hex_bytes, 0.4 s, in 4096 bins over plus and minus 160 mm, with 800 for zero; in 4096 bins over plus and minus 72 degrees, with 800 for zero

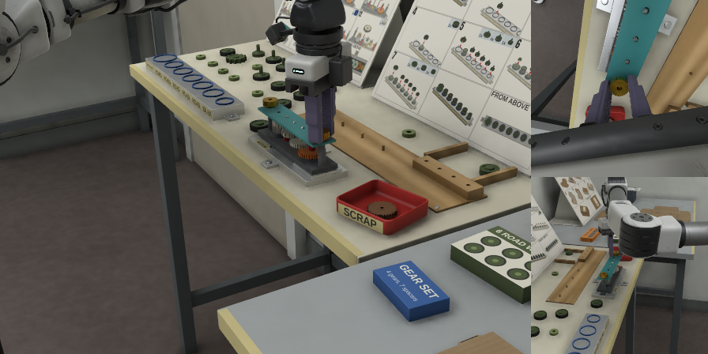R 57 430 1048, 0 100 -1, 55 0 84, 24. Camera 508, -2 43 90, 100 6 0

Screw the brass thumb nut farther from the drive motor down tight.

7FF7FF8007FD7FD7B2A62
